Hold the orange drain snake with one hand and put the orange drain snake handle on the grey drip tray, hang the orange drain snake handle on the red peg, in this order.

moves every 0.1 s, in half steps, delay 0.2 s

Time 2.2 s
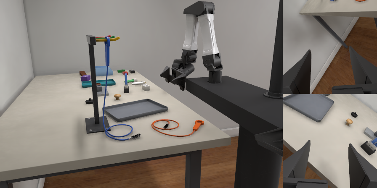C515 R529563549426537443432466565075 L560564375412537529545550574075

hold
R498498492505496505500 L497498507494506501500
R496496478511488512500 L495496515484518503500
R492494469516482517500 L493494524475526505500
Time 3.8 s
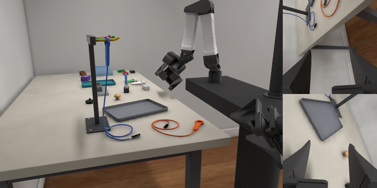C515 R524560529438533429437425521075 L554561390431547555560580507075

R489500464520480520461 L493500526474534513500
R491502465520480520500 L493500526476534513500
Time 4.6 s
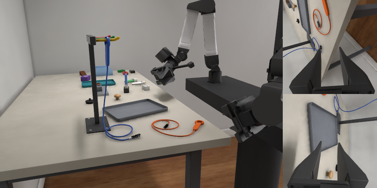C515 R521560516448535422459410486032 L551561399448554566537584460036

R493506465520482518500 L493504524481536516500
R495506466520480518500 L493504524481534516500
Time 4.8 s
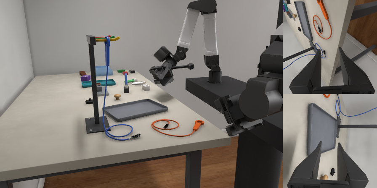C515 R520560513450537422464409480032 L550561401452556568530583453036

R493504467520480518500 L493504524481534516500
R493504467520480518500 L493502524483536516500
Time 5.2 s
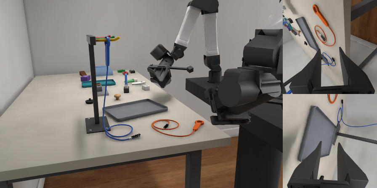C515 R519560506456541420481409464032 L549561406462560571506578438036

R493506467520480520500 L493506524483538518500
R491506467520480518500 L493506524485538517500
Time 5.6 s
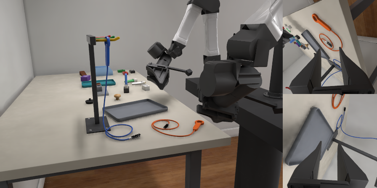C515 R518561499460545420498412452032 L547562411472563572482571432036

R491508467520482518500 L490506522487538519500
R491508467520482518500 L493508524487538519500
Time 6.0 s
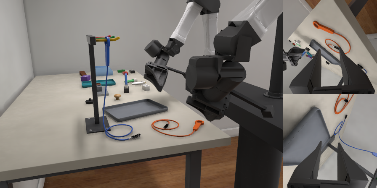C515 R516562493464549421515419443032 L545563415481566573457561434036

R494510469518482519500 L492508522489538518500
R494510469520482518500 L494508522489538518500
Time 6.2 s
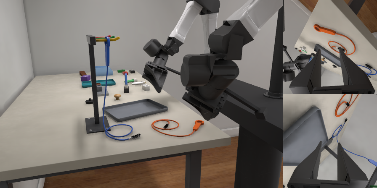C515 R515562490466551421524424440032 L544563418486568572446556437036

R494510469520482518500 L494508522491538518500
R494508469520482518500 L492508522491538518500
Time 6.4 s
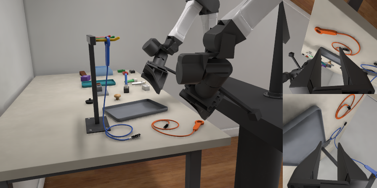C515 R514563487467554422532429437032 L543564420491569572435550443036

R494510469518482519500 L492510520491538518500
R494510471518482519500 L491510518491538518500
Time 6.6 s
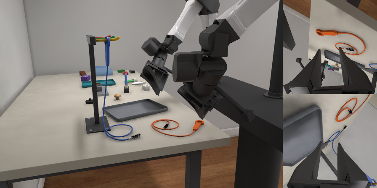C515 R514563484468556424540435435032 L543565422495570571426545450036

R492510471520480518500 L492510520494540520500
R492510469520480518500 L492510520494540520500
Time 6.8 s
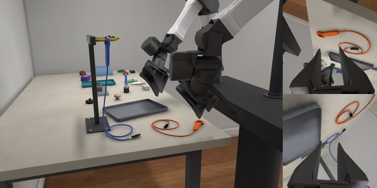C515 R513564482469558425545440435032 L542565423498572570420541456036

R493512467520480518500 L492510520496540519500
R494514469520482518500 L492508522496540519500
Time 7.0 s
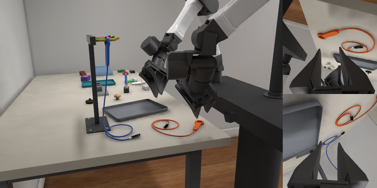C515 R512565478470561427555448434032 L541566426503573568411533469036

R492514469518482519500 L492510522495540517500
R493510477515486515500 L493508516495530513500
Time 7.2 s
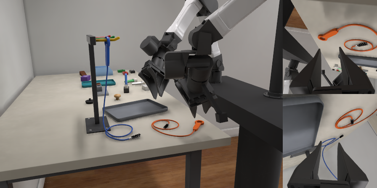C515 R512566475471563428562456435032 L540567428507574567406527480036

R497506486
L498502502498506502500
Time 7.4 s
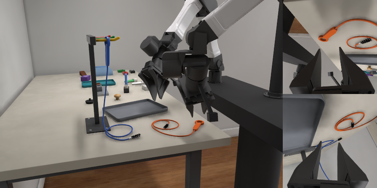C515 R511567472471565430568463437032 L539568430511576564403522492036

hold
hold
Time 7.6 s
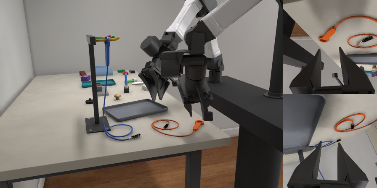C515 R511567471471566431570466437032 L539568431512576563402520495036

R497506496505496505500 L499504504499510504500
R493510487513488512500 L498508513498524511500
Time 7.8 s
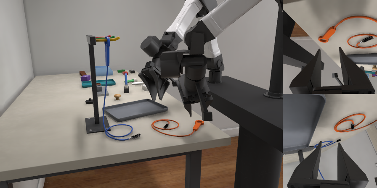C515 R511567470471566431570466437032 L539568431512576563402520495036

R491512477517484515500 L495512517497536517500
R490514471518482517500 L494512520497540517500
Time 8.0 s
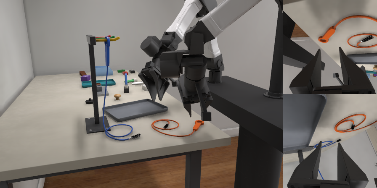C515 R511567470471567432572468438032 L539568431513577563402518499036

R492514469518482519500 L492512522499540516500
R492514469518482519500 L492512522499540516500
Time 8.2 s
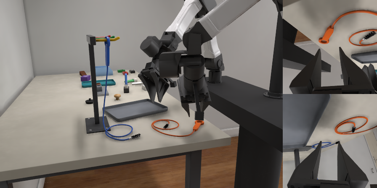C515 R510568467471569434576475441032 L538569433516578561401512511036

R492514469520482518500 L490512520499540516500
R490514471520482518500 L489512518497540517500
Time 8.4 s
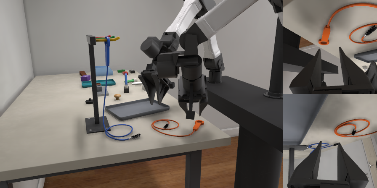C515 R509569464470570435581483444032 L538570435520579558403507523036

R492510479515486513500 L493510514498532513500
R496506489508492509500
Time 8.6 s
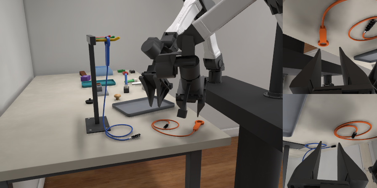C515 R508570461470572438585491448032 L537571437523580556406502535036

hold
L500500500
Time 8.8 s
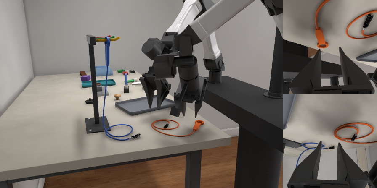C515 R507571459469573440587497452032 L536572439525581553410499544036

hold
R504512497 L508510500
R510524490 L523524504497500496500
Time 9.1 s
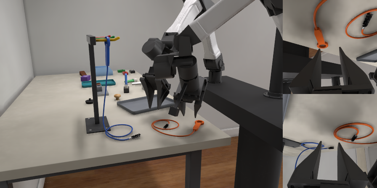C515 R507571459469573440588498452032 L536572439525581553411498545036

R513530485498500502500 L532534506
R513532481 L532534506499500496500
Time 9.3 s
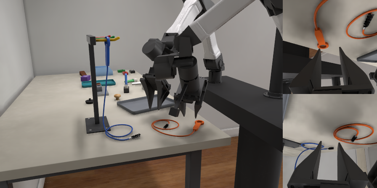C515 R508572459469574440588498452032 L537573439525581553411499545036

R511528484 L523530504499500496500
R505526487498500500500 L515524505
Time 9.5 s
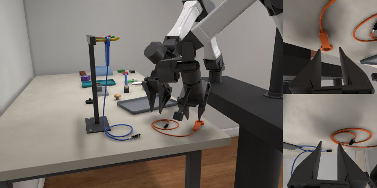C515 R509575457469573439588498452032 L540576440527581552411500545036

R502524491 L509524506
R499522494 L507522505
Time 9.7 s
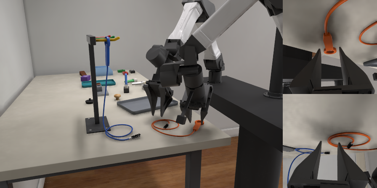C515 R510577456469573439588498453032 L542579440527581552411501545036

R499516494 L505516503
R499510496
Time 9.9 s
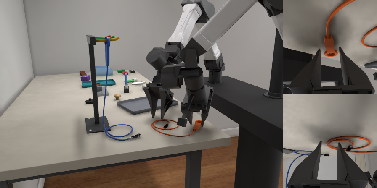C515 R511579455469573439588498453032 L543581440528581552411502545036

L500504502
R500504498498502500496 L500504502500498498496
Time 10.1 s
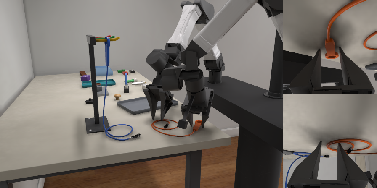C515 R510580455469573439588498453032 L543582441528581552411502545036

hold
R502506498500500500496 L500504502500498500496
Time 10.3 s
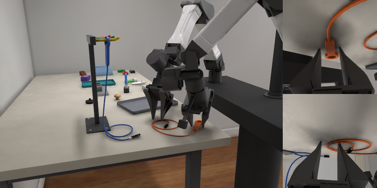C515 R510581455469573439588498453032 L543582441528581552411502545036

L502504502500500500496
R502504500500500498496 L502504502500500498496
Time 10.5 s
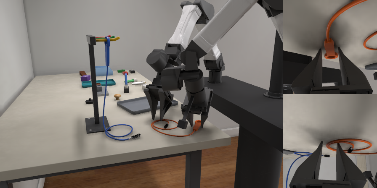C515 R510580455468572438588498452024 L543582441527581552411502545031

L502504502500500498496
R504504499500500498496 L502504502500500500496
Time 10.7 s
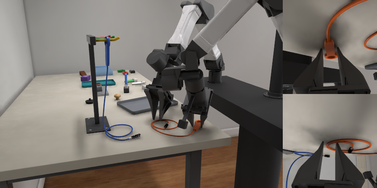C515 R510580455468572439588498452020 L543582441527581552411502545027

L502504502500500500496
R504506499500500498496 L504504499500500498496
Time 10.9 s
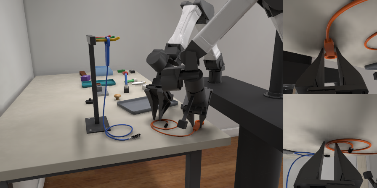C515 R510580455468572439588498452016 L543582441527581552411502545023

L502504502500500498496
R504504499500500498497 L502504502500500500496
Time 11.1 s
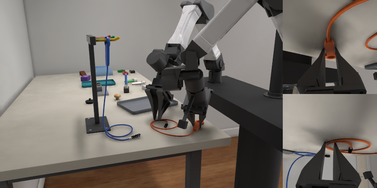C515 R510580455468572439588498452016 L543582441527581552410501545020

L502504502500500500496
R504506499500498498497
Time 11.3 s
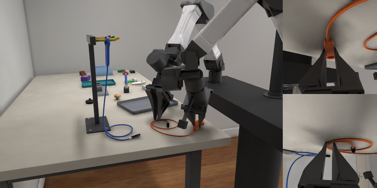C515 R510580454467572439588498452008 L543582441527581552410502545016

L502504500500500498496
hold
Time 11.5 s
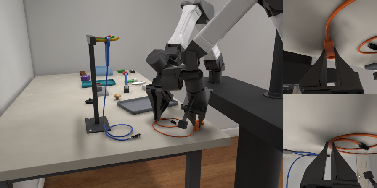C515 R510580454467572439588498452008 L543582441527581552410501545016

L502504502
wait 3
R504504501
hold
hold
R502482508502496498500 L498480513500496500500
R495458517502494498500 L495458525502492500500
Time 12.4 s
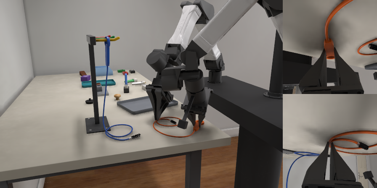C515 R510580455467572438588498452004 L543582441527581552410502545016

R489440527502490498500 L489442545502484500500
R483438536500488500500 L487444560504478499500
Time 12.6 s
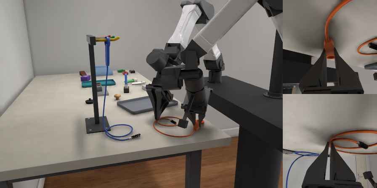C515 R509579456468572439588498453004 L543581442527581552410502543016

R477446549500484500500 L487450578504472499500
R475454558500482500500 L484458593504470501500
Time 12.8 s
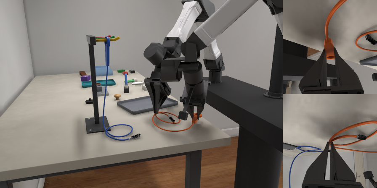C515 R508575457470573438589498454004 L542577445525581553408502540016

R470460563500480500500 L478462604504466501500
R468466564500480500500 L474468605504464501500
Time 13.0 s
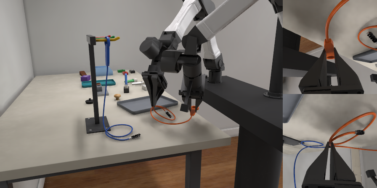C515 R506569463473573437591498459004 L541571453519580556405502530016

R466472564500480500500 L470476604504464501500
R464478562500480500500 L465484601504466501500
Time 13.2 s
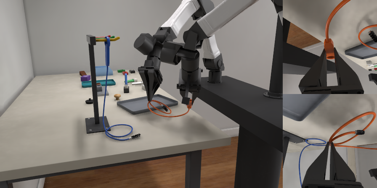C515 R503565469477573435594499465004 L539568463513580559402502519016

R461482561500480500500 L458492598504466501500
R460490557500482500500 L456498595504468501500
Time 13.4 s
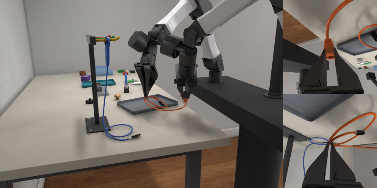C515 R499563475481573434596499471004 L536566472506579561400501508016

R458498555502482500500 L451504593504468501500
R455506552502482500500 L450510587502470502500
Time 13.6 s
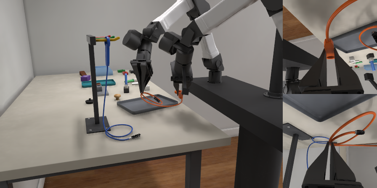C515 R495561481485573433597500477004 L532565481499578563400501498016

R455514548500482500500 L446518586502470502500
R452520544500482500500 L442524587504470501500
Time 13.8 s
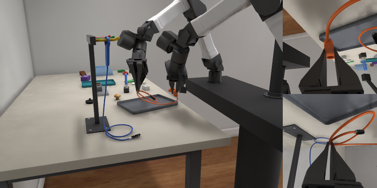C515 R491561486488574433598500482004 L528566490493577563401501488016

R451524542500482500500 L440530586504472501500
R453526540500484500500 L440532579504476501500
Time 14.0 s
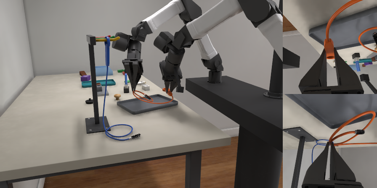C515 R487563490491574433599500488004 L523567498487577563402501479016

R469518527 L459524551502484500500
L480514524
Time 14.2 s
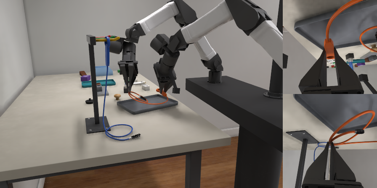C515 R482565494495574433600501493004 L518570505481576563404501470016

R496502503500498498500 L497506505500496498500
hold
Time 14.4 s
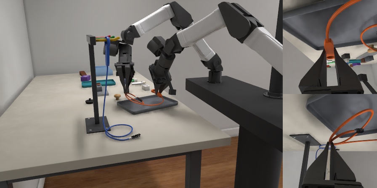C515 R479566497496574433600501496004 L514572510478575563406501466016

hold
L500502500
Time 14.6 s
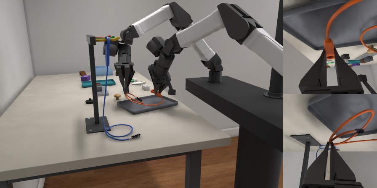C515 R479567497497574433600501496004 L514572510478575563406501466016

R502504500 L500504500
R500514502 L496516501496500501500
R502526500 L495530503494500499500
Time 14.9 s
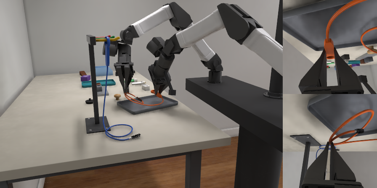C515 R479566497497574433600501496004 L514572510478575562406501466016

R500532500500498500500 L494538501494500499500
R498528502 L496536501494500499500
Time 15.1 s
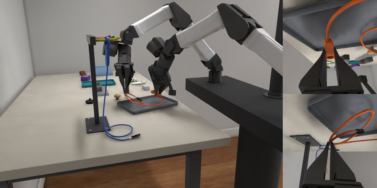C515 R479567497497574433600500496004 L514573510478575562406501466016

R498524500 L496530501
R500520498 L496524501496502501524
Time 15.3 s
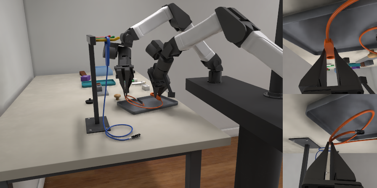C515 R479570497497574433600500496004 L513575511478576561406501466016

R500514498 L498518500
L500512500498500500500
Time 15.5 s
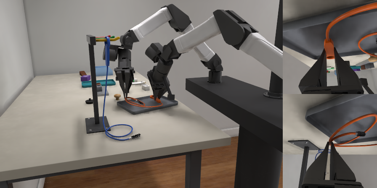C515 R479572497498575433600500497004 L513579511479577560406501466016

hold
L500504498
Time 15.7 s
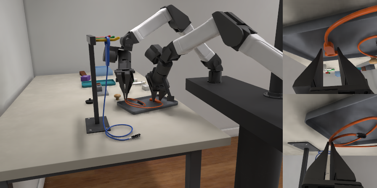C515 R479574497498575433600500497004 L513581511479578559406500466039

hold
L500500500
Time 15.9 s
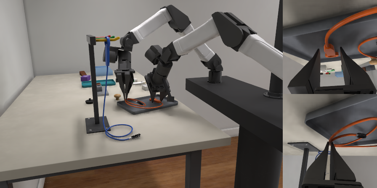C515 R479574497498575433600500497004 L513581511479578559406500466040

L502484498502500502500
L503464493
L503450493504500501500
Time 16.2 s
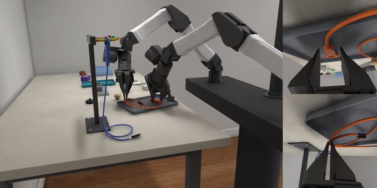C515 R479574497498575433600500497004 L513581511479578559406500466040

L503448493506500501500
L505466495
